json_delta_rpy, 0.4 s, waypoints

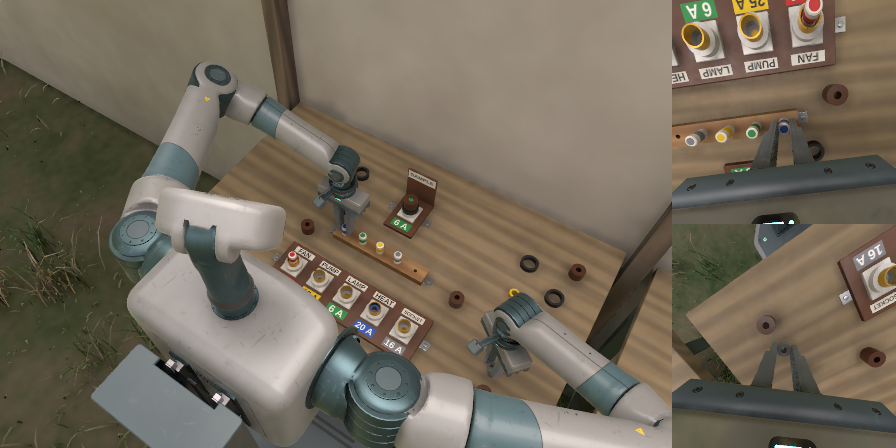R 394 -350 70, 0 0 -100, 64 77 0, 24. L 542 151 49, 0 0 -100, 0 100 0, 20. Base. Camera -150 -356 1292, 45 35 -82, 56 -83 -4

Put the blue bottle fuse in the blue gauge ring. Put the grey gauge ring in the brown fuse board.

{"right": {"position": {"x": -8.9, "y": 159.9, "z": 14.2}, "rotation": {"roll": 0.1, "pitch": 0.1, "yaw": 0.0}, "grip": 0.00}, "left": {"position": {"x": 0.4, "y": 0.2, "z": -0.3}, "rotation": {"roll": 0.0, "pitch": -0.1, "yaw": 0.0}, "grip": 0.00}, "base": {"forward": 0.1, "left": -0.1, "turn_left": 0.0}}
